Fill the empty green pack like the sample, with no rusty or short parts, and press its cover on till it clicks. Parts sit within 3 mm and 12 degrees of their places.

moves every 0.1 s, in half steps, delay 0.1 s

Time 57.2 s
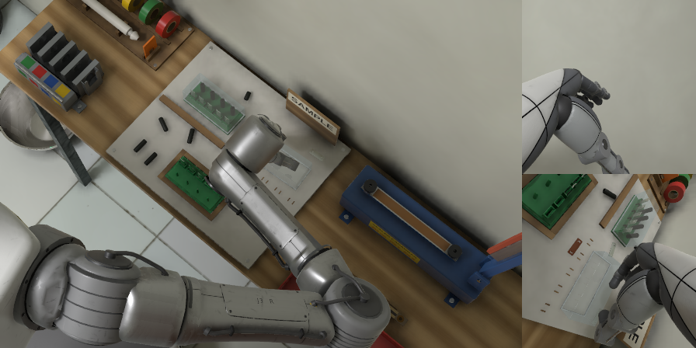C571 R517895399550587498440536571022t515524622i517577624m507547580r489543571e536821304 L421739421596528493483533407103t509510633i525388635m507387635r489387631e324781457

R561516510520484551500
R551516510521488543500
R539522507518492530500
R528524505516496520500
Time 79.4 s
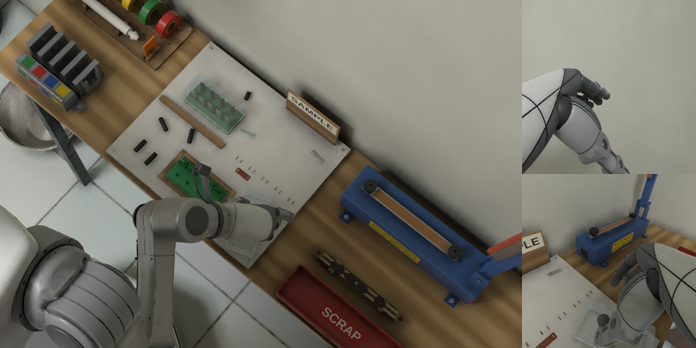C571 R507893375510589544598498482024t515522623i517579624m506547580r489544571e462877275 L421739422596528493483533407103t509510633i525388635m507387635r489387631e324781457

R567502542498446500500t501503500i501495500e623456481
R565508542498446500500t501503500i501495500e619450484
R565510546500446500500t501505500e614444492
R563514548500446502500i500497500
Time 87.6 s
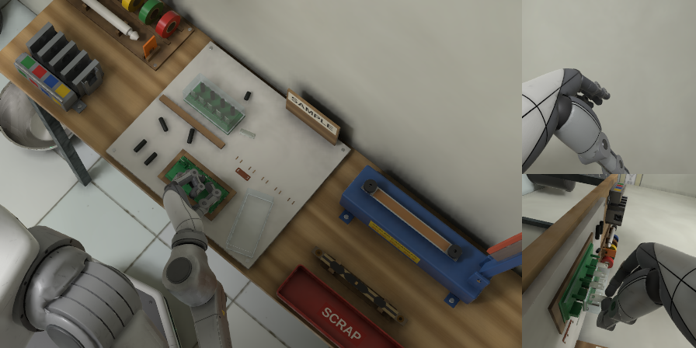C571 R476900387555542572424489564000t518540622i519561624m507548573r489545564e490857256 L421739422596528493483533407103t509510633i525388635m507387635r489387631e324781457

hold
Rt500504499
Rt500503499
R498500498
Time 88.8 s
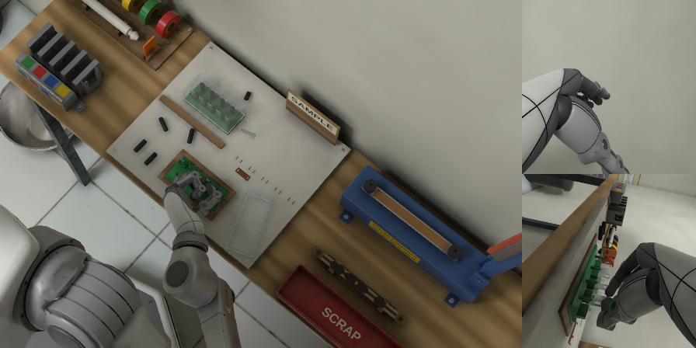C571 R476902387554542573424487564000t518540623i519561624m507548573r489544565e494855258 L421739422596528493483533407103t509510633i525388635m507387635r489387631e324781457

R500504498t499503499
R498504500t499503498
R498502500t499503498
Rt499504499
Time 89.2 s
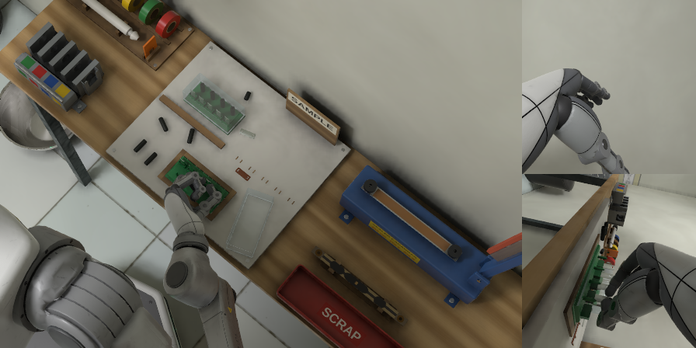C571 R476903387554542573424487564000t518540622i519561624m507548573r489544565e495855259 L421739422596528493483533407103t509510633i525388635m507387635r489387631e324781457

Rt499504499
Rt499504499
Rt499502499i500498499
Rt500500499i500499500
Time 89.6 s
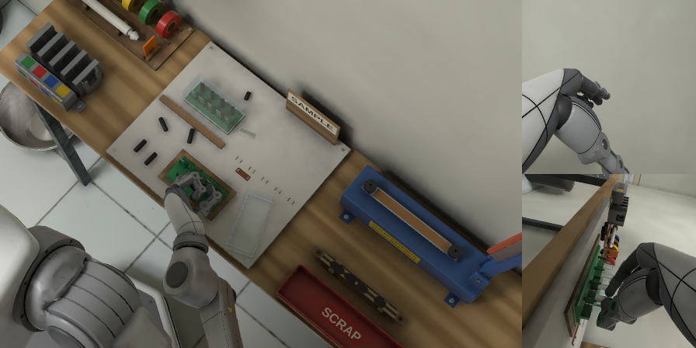C571 R476903387554542573424487564000t518540623i519561624m507548573r489544565e495855259 L421739421596528493483533407103t509510633i525388635m507387635r489387631e324781457

Rt500499500i500501500
hold
Rt500498500i500502500
Rt499497500i499504500m500500502r500499503
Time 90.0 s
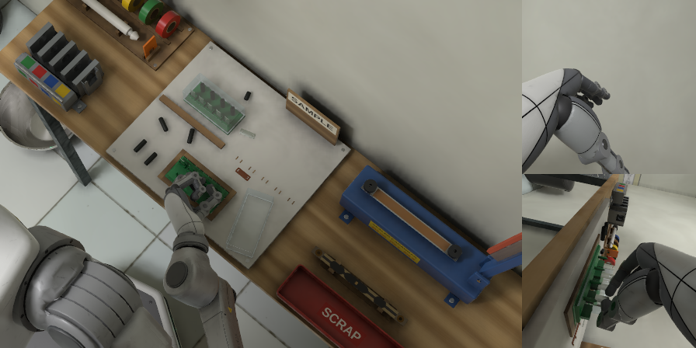C571 R476903387554542573424487564000t518539622i519562624m507548573r489544565e495855259 L421739422596528493483533407103t509510633i525388635m507387635r489387631e324781457

Rm500499504r500499505
Rm500499505
Rr500500503
Rm500500502r500500502
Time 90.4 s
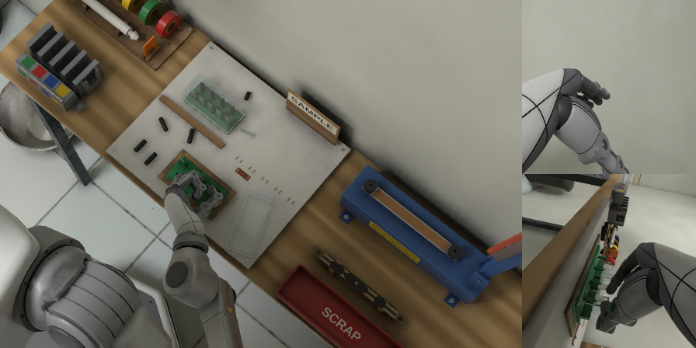C571 R476903387554542573424487564004t517536622i518566624m507546578r489543570e495855259 L421739421596528493483533407103t509510633i525388635m507387635r489387631e324781457

R498498498m500501502
R497496496
R495492493t500498500i500501500
R495488493e485502488
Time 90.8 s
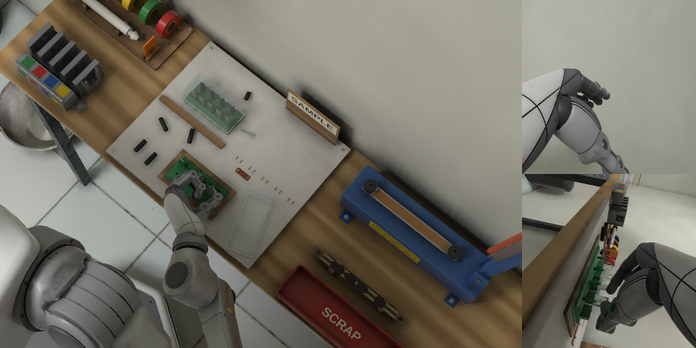C571 R476903387554542573424487564004t517536622i518566624m507547580r489543571e494855258 L421739422596528493483533407103t509510633i525388635m507387635r489387631e324781457

R500480498500500504500t500497500i500502500e470508482
R508468503497504508500e452518480
R518462514496510520500e490508501
R527472523491518537500t500499500e554486535
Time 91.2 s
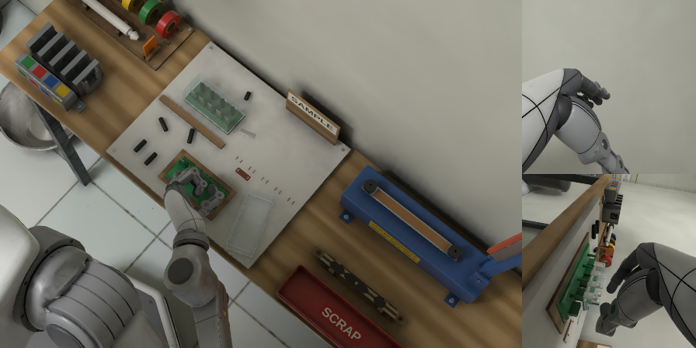C571 R477897388553548570427482566008t517533622i518568624m507547580r489543571e489856255 L421739421596528493483533407103t509510633i525388635m507387635r489387631e324781457

R533484530486526547500e584476555
R535492528482528552500e576476556
R535492526481528554500
R533492526483528554500
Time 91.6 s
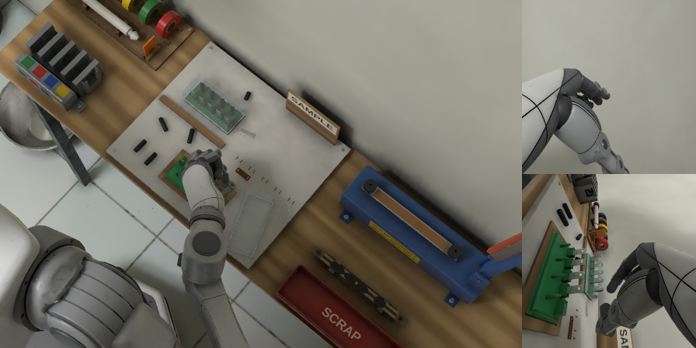C571 R485896394541573554452467581009t517533622i518568624m507547580r489543571e505851266 L422739422596528493483533407103t509510633i525388635m507387635r489387631e324781457

R531494528483528554500
R531496528483528554500
R535498528483530554500
R535500528483530554500
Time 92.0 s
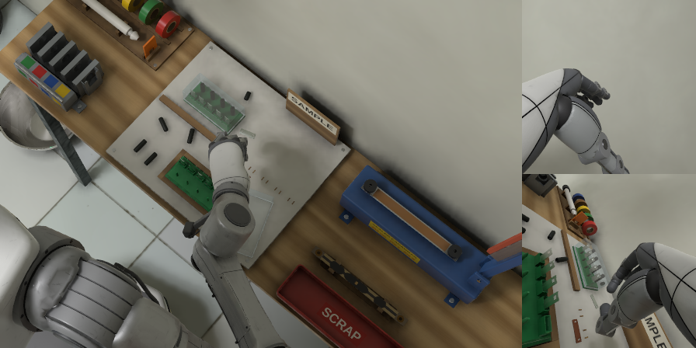C571 R491896399516591537485465592009t517533622i518568624m507547580r489543571e514847275 L421739421596528493483533407103t509510633i525388635m507387635r489387631e324781457

R533502528483528554500
R535504528483528554500
R535506528483528554500
R533506526484526552500
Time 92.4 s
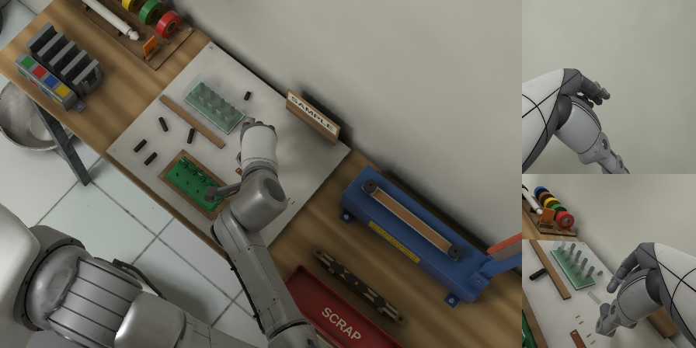C571 R497898405483595525517477596009t517533622i518568624m507547580r489543571e521842283 L421739421596528493483533407103t509510633i525388635m507387635r489387631e324781457

R531508526486526549500e531470542
R529512526486524545500e525476541
R521516525490518535500
R513520522493512523500
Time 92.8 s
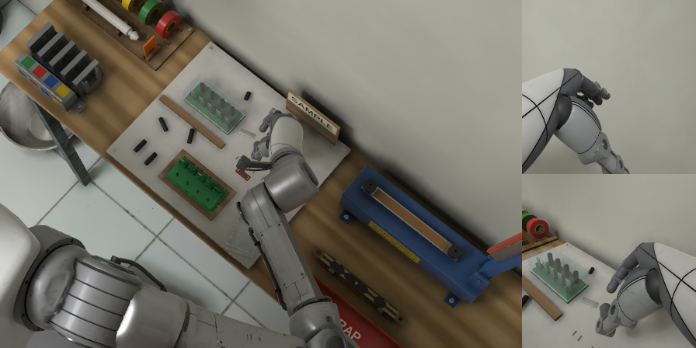C571 R503901411456587522538496593009t517533622i518568624m507547580r489543571e526837291 L421739422596528493483533407103t509510633i525388635m507387635r489387631e324781457

R506518517497506512500
R501508508498504504500
hold
hold
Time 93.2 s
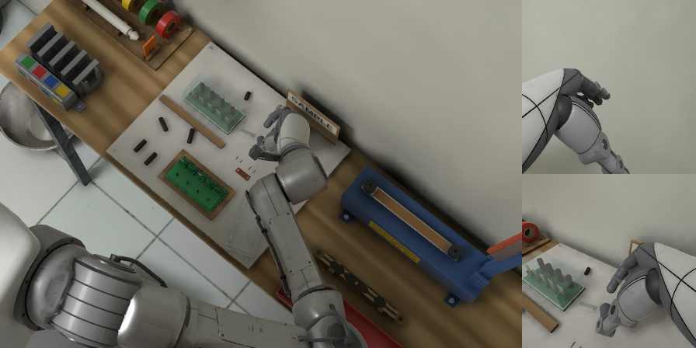C571 R503903414451585521541501591009t517533622i518568624m507547580r489543571e526838294 L421739422596528493483533407103t509510633i525388635m507387635r489387631e324781457

hold
R488514503
R479528506500502500500
R477532505502504500500
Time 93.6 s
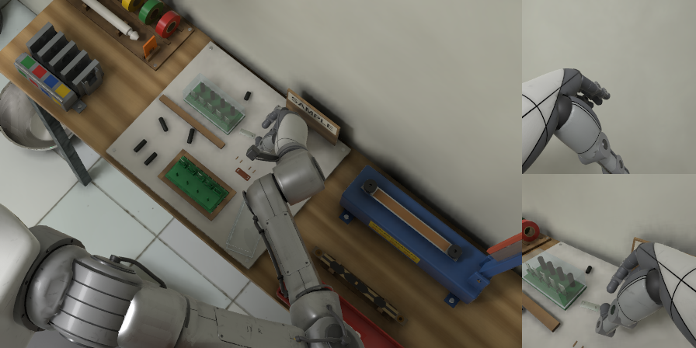C571 R501906414451585522541501591009t517533622i518568624m507547580r489543571e524841295 L421739421596528493483533407103t509510633i525388635m507387635r489387631e324781457

R479530506502504498500
R486526502
R492520499
R496510500
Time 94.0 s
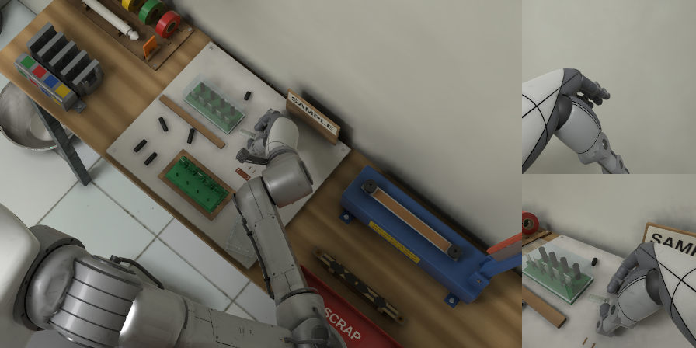C571 R499912415452585523543499590009t517533622i518568624m507547580r489543571e519848295 L421739421596528493483533407103t509510633i525388635m507387635r489387631e324781457

Ri500501500
hold
Rt500501500i500498500
Rt500504500i500495500
hold
Ri500495500
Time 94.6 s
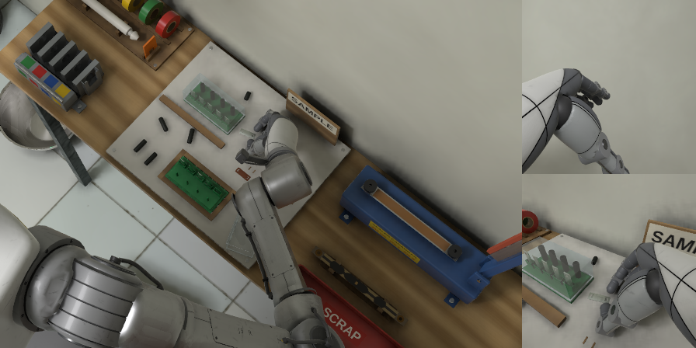C571 R499912415453585523543499590005t517535622i519565623m507547580r489543571e519848295 L421739421596528493483533407103t509510633i525388635m507387635r489387631e324781457

Rt500504501i500496501
Ri500496501
Rt501504500i501495500
Rt501505500i501495500
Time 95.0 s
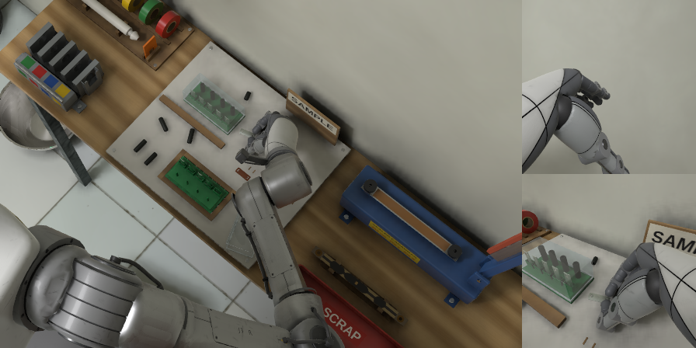C571 R499912415453585523543499590000t518539622i519560624m507547580r489543571e519848295 L421739421596528493483533407103t509510633i525388635m507387635r489387631e324781457

Rt500502499i500498499
R498502498t500505498i500496497m500500498r500500498
R498502498t501505498i501495497m500500496r500500497
R498498498r500500497
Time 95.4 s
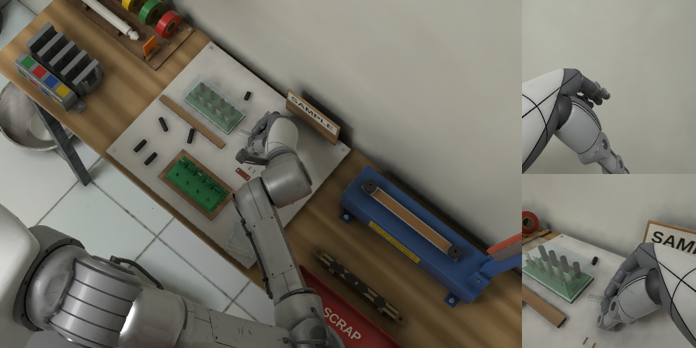C571 R498912415453585523543499590000t518539622i519560624m507548579r489543570e519848295 L421739421596528493483533407103t509510633i525388635m507387635r489387631e324781457

R498494498m500500497r500500497
R498488498i500496498m500500497r500500497
R498482498t500503499i500497498m500500497r500500497
R498478498m500500497r500501498
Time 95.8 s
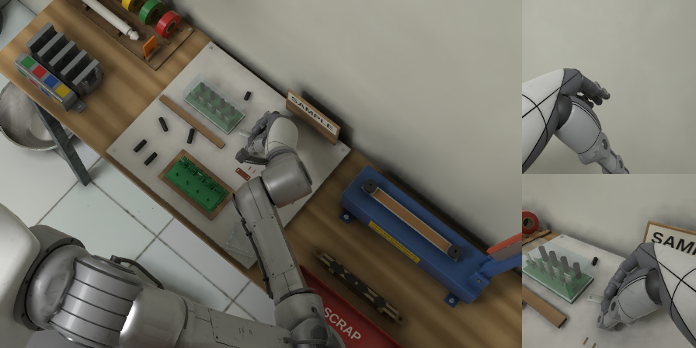C571 R499911415453585523543500590000t518539622i519560624m507548575r489543566e520847295 L421739422596528493483533407103t509510633i525388635m507387635r489387631e324781457

R498474500m500500499
R498476500
R500482498
R498488498
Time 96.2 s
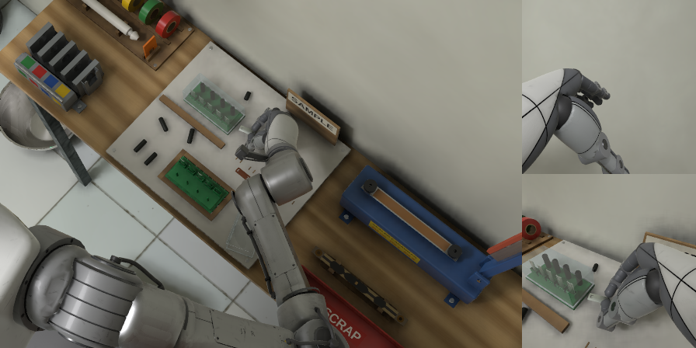C571 R498907415453585523543500590000t518539622i519560624m507548573r489544565e521845294 L421739421596528493483533407103t509510633i525388635m507387635r489387631e324781457

R498494500
hold
hold
R492482487501496494500
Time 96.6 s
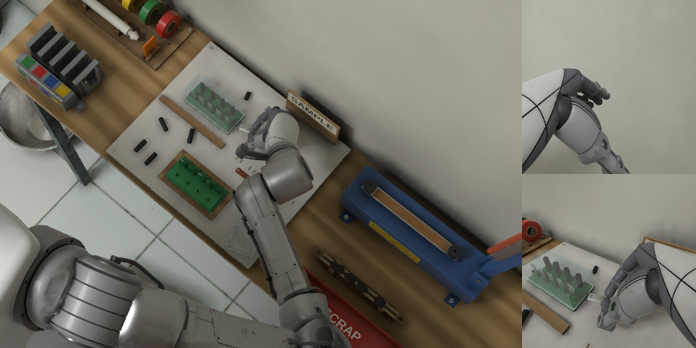C571 R499906415452585523543500590000t518539622i519560624m507548573r489544565e522845294 L421739421596528493483533407103t509510633i525388635m507387635r489387631e324781457

R483466476504492486500
R476464467508482471500
R472472462510472455500
R470480462511466447500t501504499
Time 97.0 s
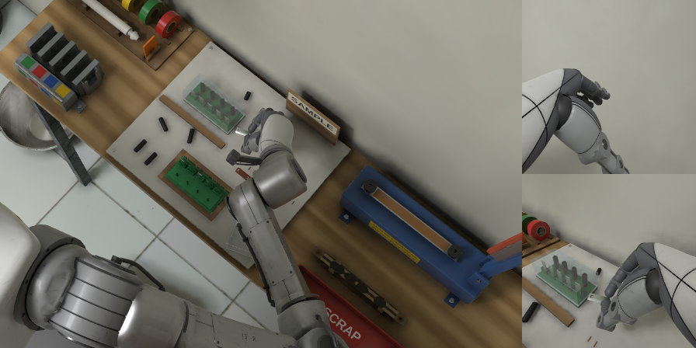C571 R496900410465591522533490594000t518539622i519560624m507548573r489544565e522843288 L421739421596528493483533407103t509510633i525388635m507387635r489387631e324781457

R470484464513464445500i501496498
R472486466513464447500t501505498m500500499r500501499
R474490465513466447500t501506498i501495498m500500498r500501498e498492480
R474492465513466445500e497494477
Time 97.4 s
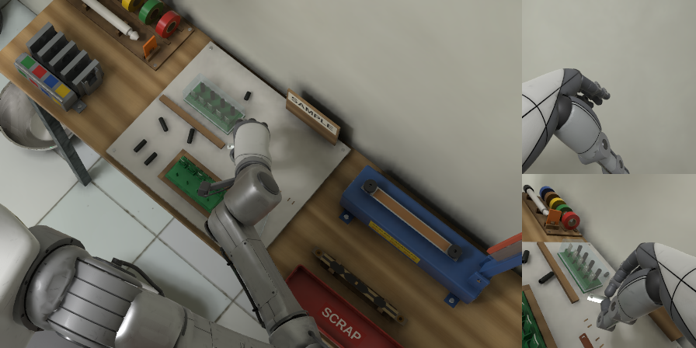C571 R491897403498597526501474597000t518539622i519560624m507548572r489545564e521842282 L421739422596528493483533407103t509510633i525388635m507387635r489387631e324781457

R474496465513464445500m500500498r500501498
R474498465513464447500
R476498465511466447500
R476500465511466447500
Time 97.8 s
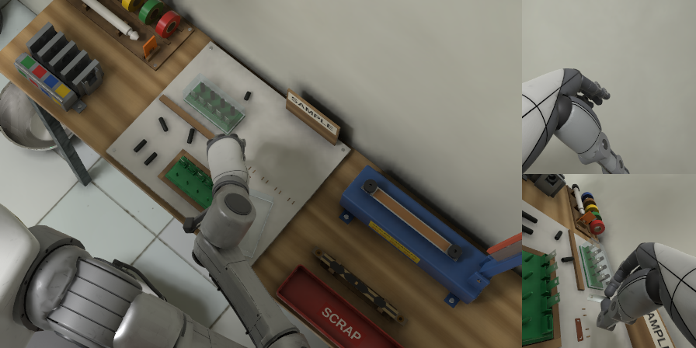C571 R487896396528588538465473589000t518539622i519560624m507548570r489546562e519842276 L421739421596528493483533407103t509510633i525388635m507387635r489387631e324781457

R476502465513466447500t501504499
R478504465512468449500t501505498
R480506465512470453500
R482510468509472459500t501504498
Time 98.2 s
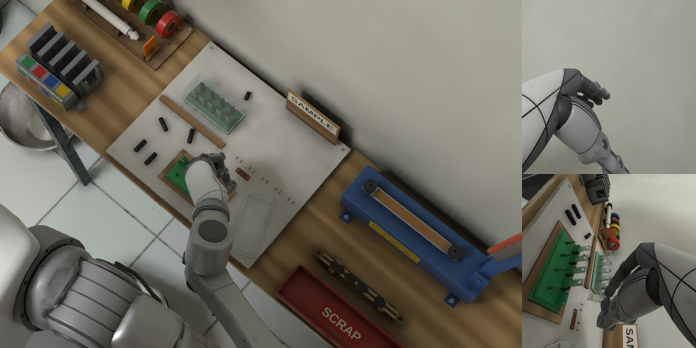C571 R483895389549568554436486575000t518539622i519560624m507548570r489546562e515842269 L421739421596528493483533407103t509510633i525388635m507387635r489387631e324781457

R485512472506478466500t501505498e494498481
R489516478505486478500e492502487
R490520483503492488500t501503499i500497498m500500501r500499501
R493514489m500500502r500499502
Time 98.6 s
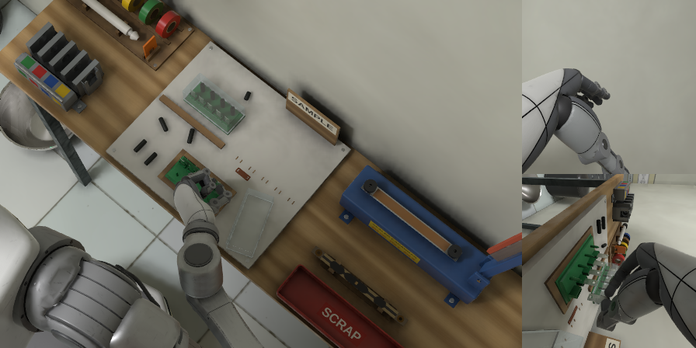C571 R481898384554554565424498565000t518539622i519560624m507548570r489546562e512843265 L421739421596528493483533407103t509510633i525388635m507387635r489387631e324781457

hold
R498500500m499500502r500500502
hold
hold
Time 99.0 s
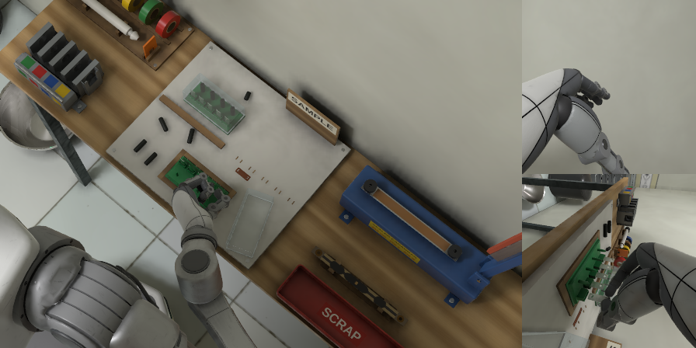C571 R480900384554554565423499564000t518539622i519561624m507547573r489545565e512843264 L421739422596528493483533407103t509510633i525388635m507387635r489387631e324781457

hold
R500498498500500498500
R500498498498500496500
hold
R498502500
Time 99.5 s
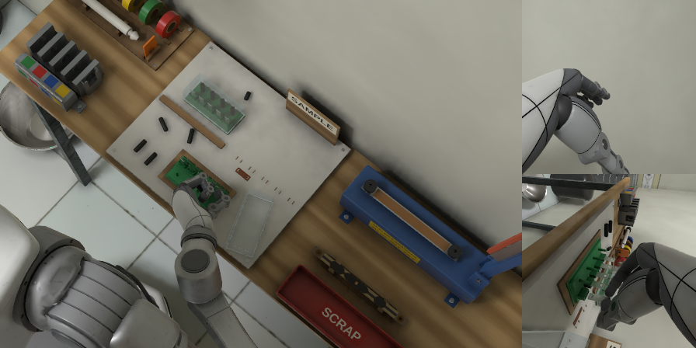C571 R480899384555553565423500564000t518539622i519561624m507547573r489545565e512843265 L421739421596528493483533407103t509510633i525388635m507387635r489387631e324781457

R498506498
R498506498
R498504498
R498504500
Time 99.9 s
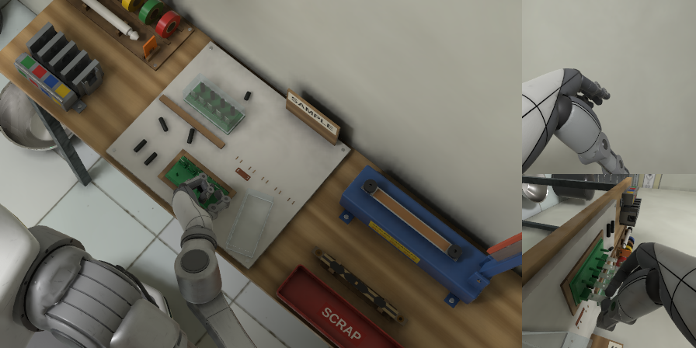C571 R480901384555553565423500564000t518539622i519561624m507547573r489545565e511844265 L421739421596528493483533407103t509510633i525388635m507387635r489387631e324781457

R500506500
R500506500
hold
hold
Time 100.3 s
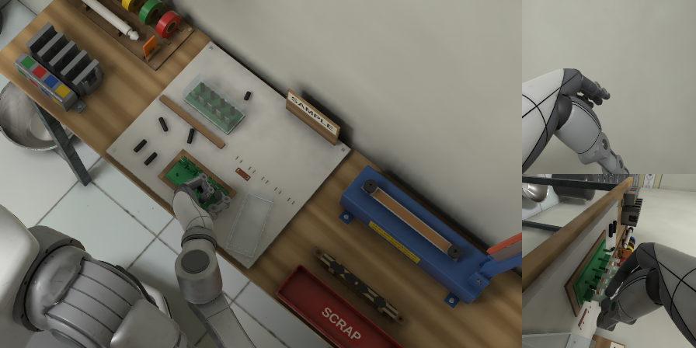C571 R480902384555553565423500564000t518539622i519561624m507547573r489545565e511844265 L421739421596528493483533407103t509510633i525388635m507387635r489387631e324781457

R498498498
hold
Rt500502499i500497499
Rt500501500i500499500
Rt500499500i500501500
hold
Rt500498500i500502500
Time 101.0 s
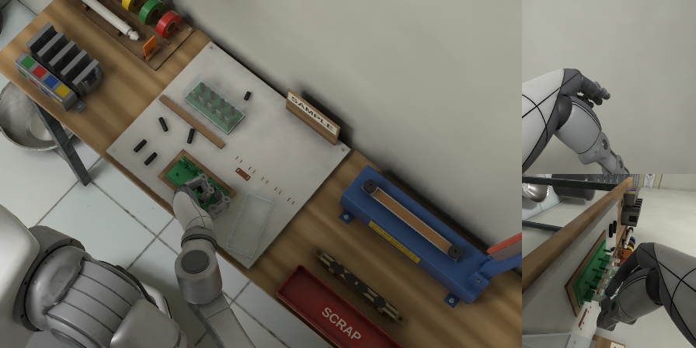C571 R480902384555553565423500564000t518539622i519561624m507547573r489545565e511844265 L421739421596528493483533407103t509510633i525388635m507387635r489387631e324781457

Rt499497500i499504500m500500502r500499503
Rt500498500m500499504r500499505
Rm500498504r500499505
Rm500499504
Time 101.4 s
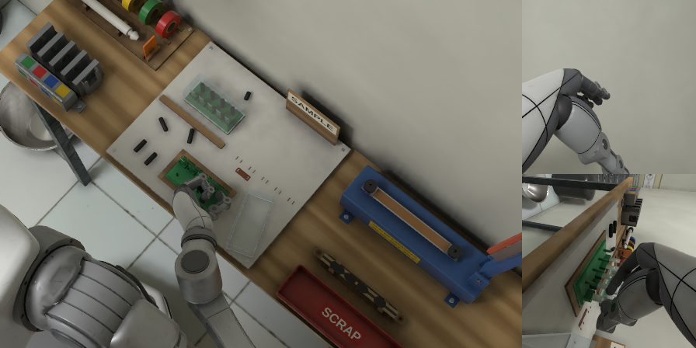C571 R480902384555553565423500564003t517536622i518565624m507547576r489544568e511844265 L421739421596528493483533407103t509510633i525388635m507387635r489387631e324781457

Rr500499502
R498498498m500501502
R497498496m500501502
R497496496t500498500i500501500
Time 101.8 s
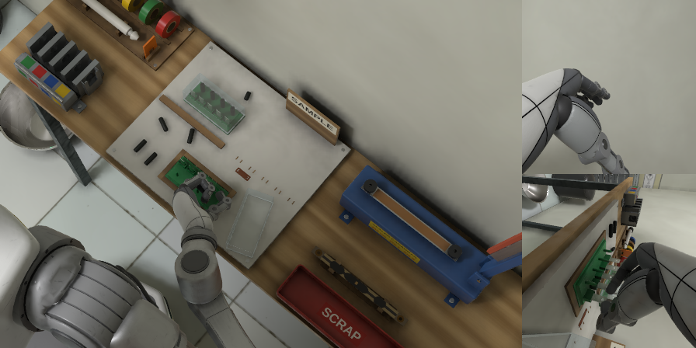C571 R480902383555553565423500564003t517536622i518566624m507546579r489543571e511844265 L421739421596528493483533407103t509510633i525388635m507387635r489387631e324781457

R495490493
R491484495
R481472504498500504500t500498500i500501499
R472462519491500509500t500499500
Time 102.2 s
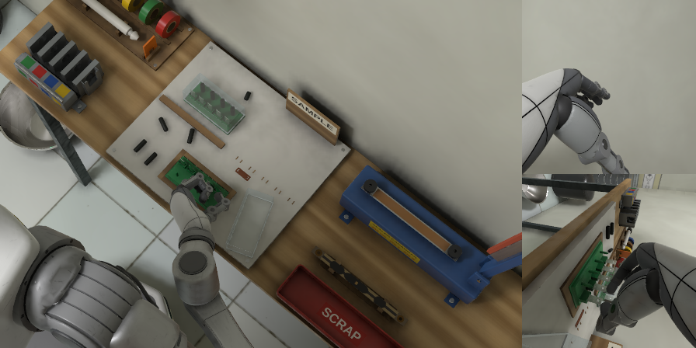C571 R478899383554554564423500564006t517534622i518567624m507547580r489543571e512843265 L421739421596528493483533407103t509510633i525388635m507387635r489387631e324781457

R463466540473500521500
R457478553457500535500
R457486555449500542500
R459492551446500544500e564442653
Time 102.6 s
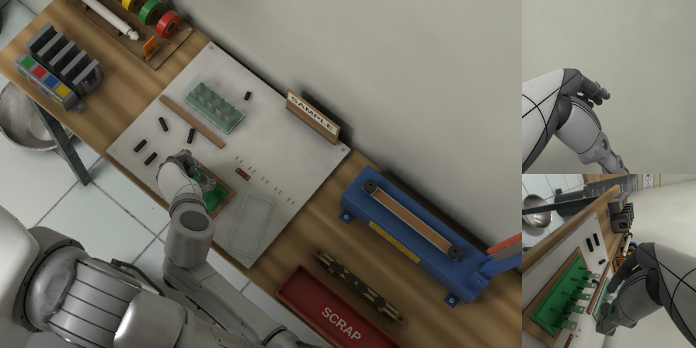C571 R470895393539580546424500565007t517534622i518568623m507547580r489543571e525838290 L421739422596528493483533407103t509510633i525388635m507387635r489387631e324781457

R462494550444500546500e552432651
R464496548444500546500e539428644
R464500550446500546500
R467504552446502546500
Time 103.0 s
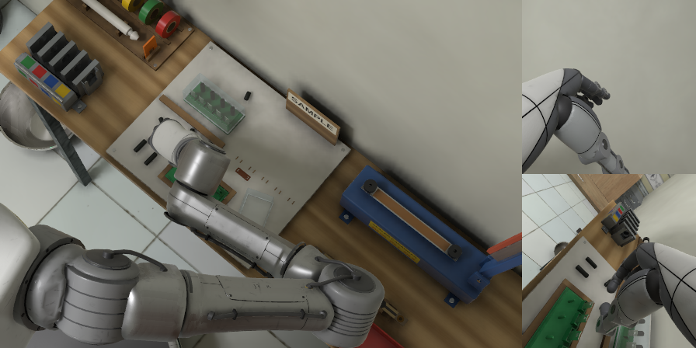C571 R461896402509599510423501564007t517534622i518568623m507547580r489543571e534824320 L421739421596528493483533407103t509510633i525388635m507387635r489387631e324781457

R467506552448502544500
R469510553451504542500e481450623
R470512549455504539500e465502592
R467514542459502535500
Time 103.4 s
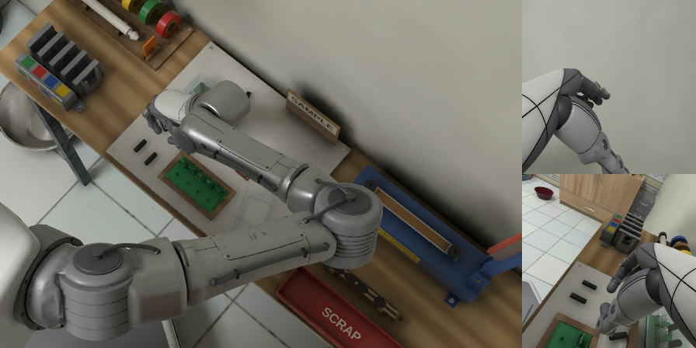C571 R453899412480594474423501564007t517534622i518568623m507547580r489543571e531816345 L421739422596528493483533407103t509510633i525388635m507387635r489387631e324781457

R464518530471502527500
R467522520482502518500
R479518508491502509500
hold
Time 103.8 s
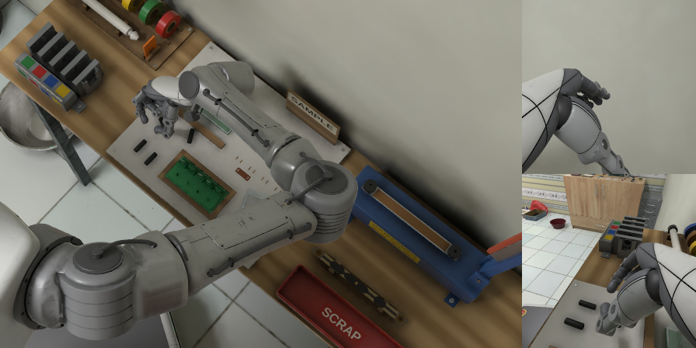C571 R446903416466585460424500565007t517534622i518568623m507547580r489543571e523824353 L421739422596528493483533407103t509510633i525388635m507387635r489387631e324780457

hold
hold
hold
hold
R500500500
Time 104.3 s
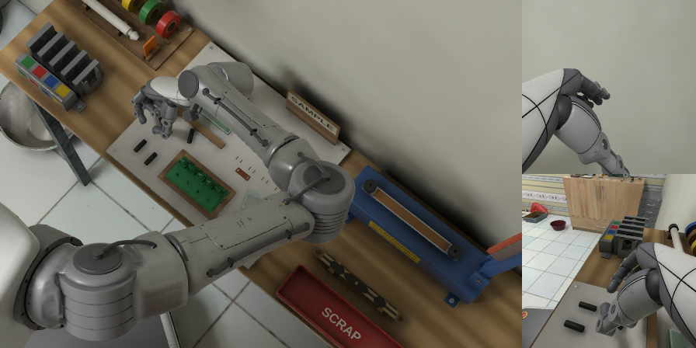C571 R446903416466585460424500565007t517534622i518568623m507547580r489543571e523824353 L421739422596528493483533407103t509510633i525388635m507387635r489387631e324781457

hold
R500498498
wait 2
R492512487496500503500
R485526478491500507500
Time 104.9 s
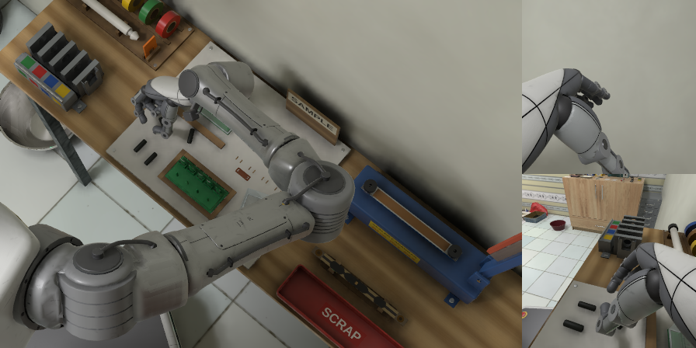C571 R447903416466585460424500565007t517534622i518568623m507547580r489543571e523825353 L421739422596528493483533407103t509510633i525388635m507387635r489387631e324781457

R485532476489500509500
R488532480489502509500
R492526487493502507500
R495520493
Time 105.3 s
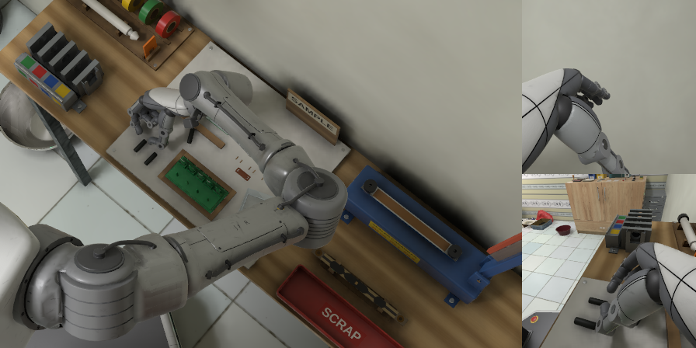C571 R443910412460579453424501566007t517534622i518568623m507547580r489543571e520832352 L421739422596528493483533407103t509510633i525388635m507387635r489387631e324781457

R498510498500500502500
hold
hold
hold
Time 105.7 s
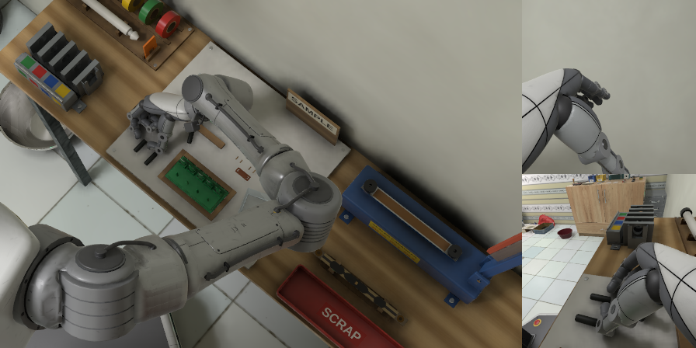C571 R443912412459578453425500566007t517534622i518568623m507547580r489543571e519833352 L421739422596528493483533407103t509510633i525388635m507387635r489387631e324781457

Rt501503500i500497500
Rt501505500i500496500
Ri500496500
Rt501505500i501495500
Rt501505500i501495500
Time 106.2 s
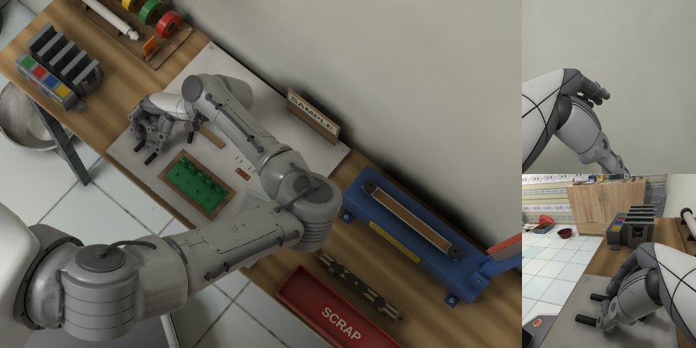C571 R443912412459578453425500566000t518539622i519564624m507547580r489543571e519833352 L421739422596528493483533407103t509510633i525388635m507387635r489387631e324781457

Rt501505500
Rt501505500i500495500
Rt500502499i500498499
Rt500504498i500495497m500500497r500501497
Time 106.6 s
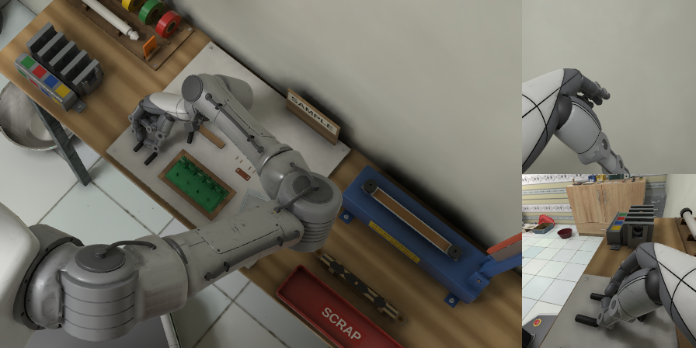C571 R443912412459578453425500566000t518542623i519561624m507547580r489543571e519833352 L421739422596528493483533407103t509510633i525388635m507387635r489387631e324781457

Ri501495497r500500497
R500498498t500506498i501494498m500500496r500500497
R500494498m500500497r500500497
R500490498t500504499i500497499m500500497r500500497
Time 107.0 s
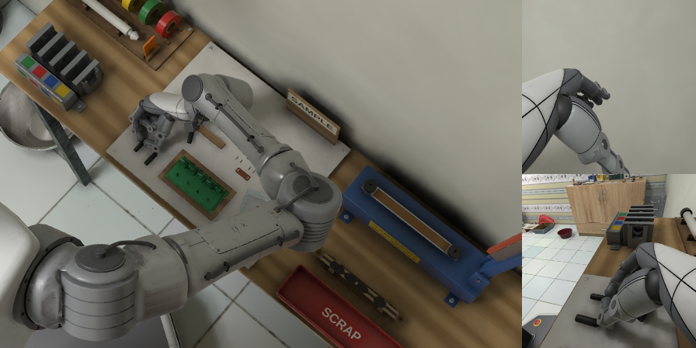C571 R443912412459578453425500566000t518542623i519560624m507547576r489543567e519833352 L421739422596528493483533407103t509510633i525388635m507387635r489387631e324781457

R500484498m500500497r500501497e505486507
R500480498m500501498
R498476498
R498476498
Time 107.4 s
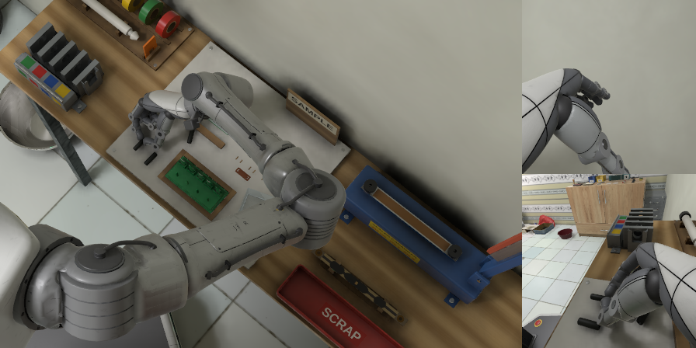C571 R443908412459578453425500566000t518542623i519560624m507548573r489544565e521830352 L421739422596528493483533407103t509510633i525388635m507387635r489387631e324781457

R500480498
R500486498
R500492498
hold
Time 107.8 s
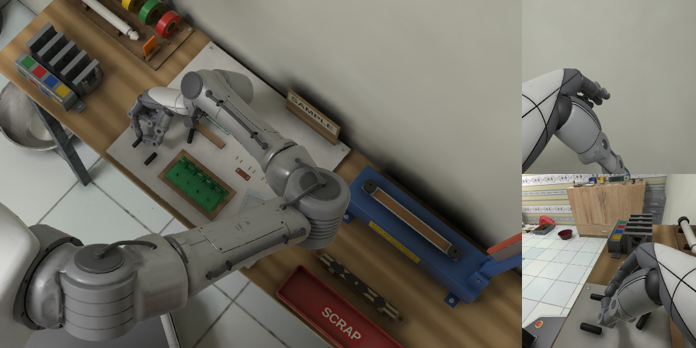C571 R443905412459578453425500566000t518542623i519560624m507548573r489544565e522828352 L421739422596528493483533407103t509510633i525388635m507387635r489387631e324781457

hold
R510482487502500498500
R521468476509498493500
R533464464526496483500
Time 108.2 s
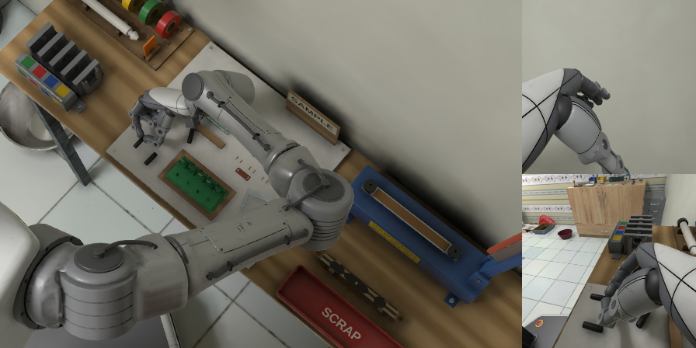C571 R445902410461580455424500565000t518542623i519560624m507548573r489544565e525825349 L421739422596528493483533407103t509510633i525388635m507387635r489387631e324781457

R540468453542494473500t500504498m500500501r500500501
R541474449550492468500t500504498
R535478448552490468500t500504499
R530484451552490468500t500504498
